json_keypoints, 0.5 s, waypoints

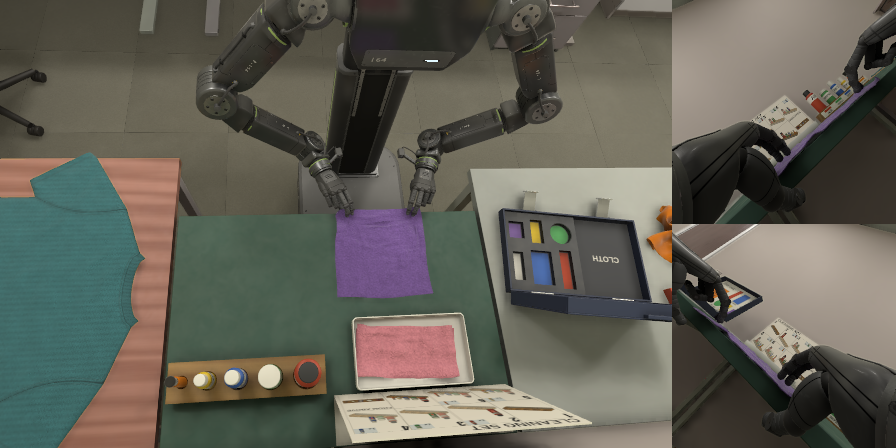R 325 -112 776, 68 32 -66, 60 27 75, 42, tips 13 12 104, 20 66 105, 5 67 105, -8 33 56, -18 33 50. L 327 74 777, 72 -24 -66, -62 20 -75, 42, tips 13 -12 104, 20 -66 105, 5 -67 106, -8 -34 55, -18 -33 50. Base. Camera 766 -261 1814, -36 11 -93, 6 99 9
{"right": {"points": [242.9, -149.5, 854.6, 306.2, -120.1, 752.1, 343.6, -103.0, 799.2], "thumb": [12.9, 11.6, 104.3], "index": [20.0, 66.4, 105.2], "middle": [5.5, 67.1, 105.1], "ring": [-8.1, 33.5, 55.7], "little": [-18.1, 33.1, 49.8]}, "left": {"points": [241.0, 102.4, 855.5, 307.8, 80.3, 753.5, 346.3, 67.7, 800.1], "thumb": [12.6, -12.2, 104.4], "index": [20.2, -66.2, 105.3], "middle": [5.2, -66.9, 105.6], "ring": [-8.3, -33.6, 55.3], "little": [-18.1, -32.9, 49.9]}, "base": [0.0, 0.0, 0.000]}

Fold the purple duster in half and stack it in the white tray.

{"right": {"points": [246.2, -150.7, 842.1, 320.1, -116.6, 748.6, 352.0, -102.0, 799.7], "thumb": [12.9, 10.8, 104.4], "index": [20.0, 66.5, 105.5], "middle": [5.7, 67.3, 105.8], "ring": [-8.1, 34.2, 54.9], "little": [-17.8, 33.1, 49.3]}, "left": {"points": [244.1, 102.7, 842.9, 321.2, 77.4, 749.2, 354.6, 66.4, 800.1], "thumb": [12.6, -12.0, 104.2], "index": [20.0, -66.3, 105.3], "middle": [5.3, -67.4, 105.1], "ring": [-8.4, -33.5, 55.4], "little": [-17.9, -32.9, 50.0]}, "base": [-0.2, 0.0, 0.000]}
